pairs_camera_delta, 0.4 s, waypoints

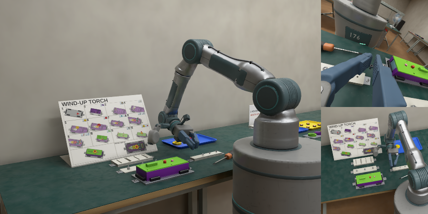R 142 165 1383, 43 44 -79, -87 -2 -49, 8. Base. Camera 1245, -2 -99 -15

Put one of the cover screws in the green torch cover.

position x=-115 y=-18 z=-113 rotation rx=+0.0 ry=+5.4 rz=+2.7 | base forward=+0 left=+0 turn_left=+0.0
